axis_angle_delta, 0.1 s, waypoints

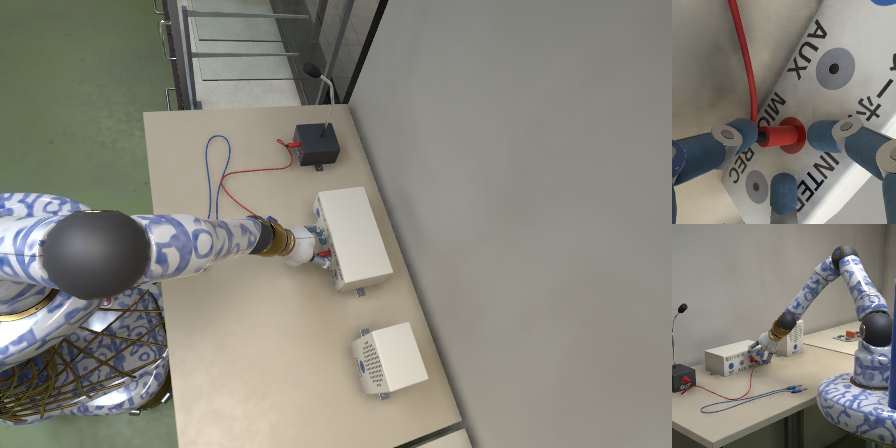R 639 -151 61, 69 -12 -71, 70 -15 70, 35, tips 0 -27 148, 22 12 147, -22 12 147. Base. Camera 324 -380 903, 40 29 -87, 86 -44 25

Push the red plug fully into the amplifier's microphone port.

position: 1.2 -0.3 -0.2; rotation: -0.28 -0.95 -0.15 1.6; gripper: 2.0; thumb: 0.0 2.3 -0.6; index: 0.0 0.0 0.0; middle: 0.0 0.0 0.0
base: 0.1 0.0 0.0
